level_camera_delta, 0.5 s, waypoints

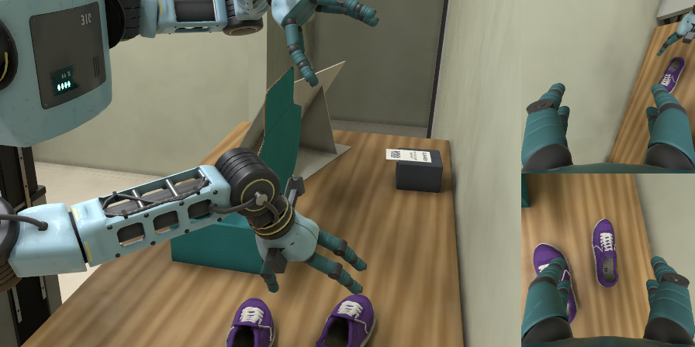R 81 474 721, 44 83 33, 86 -28 -43, 112, tips 19 -66 131, 19 66 131, -19 66 131, -19 -66 131. L 125 178 922, 65 55 -52, -70 71 -13, 112, tips 19 66 131, 19 -66 131, -19 -66 131, -19 66 131. Base. Camera 636, 0 40 92, 100 -1 0

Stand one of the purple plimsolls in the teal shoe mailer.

R509497504492498496500t500500500i500500500m500500500r500500500 L500500500500500500500 B500500500
